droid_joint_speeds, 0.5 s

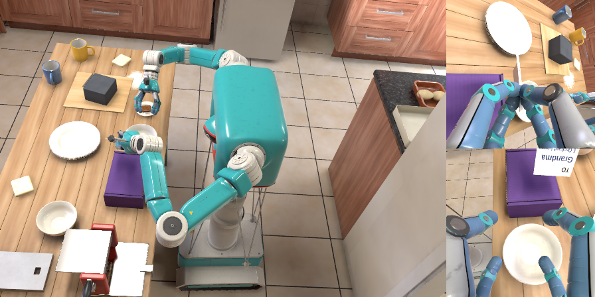R joints 41 53 -25 124 -87 71 -62, 393 -122 1099, 11 76 -65, 63 -55 -54, 69, tips 0 -42 123, 41 0 123, 0 41 123, -42 0 123. L joints 64 56 -47 126 -118 59 42, 471 80 1142, 52 -61 -60, 48 -37 80, 0, tips 0 6 121, 8 0 123, 0 -7 122, -7 0 123. Torso joints 506. Base. Camera 282 1105 2329, -12 -64 -76, -99 6 11

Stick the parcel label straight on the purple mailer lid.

[0.00, 0.00, 0.00, -0.01, 0.00, 0.00, 0.00, 0.45, 0.000, 0.000, 0.000, 0.000, 0.000, 0.000, 0.000, 0.000, 0.000, 0.000, 0.000, 0.000, 0.00, 0.00, 0.00, -0.01, 0.00, 0.00, 0.00, 1.00, 0.000, 0.000, 0.002, 0.002, 0.000, 0.001, 0.000, -0.001, 0.002, 0.002, 0.000, 0.000, 0.000, -0.004, -0.006, 0.149]
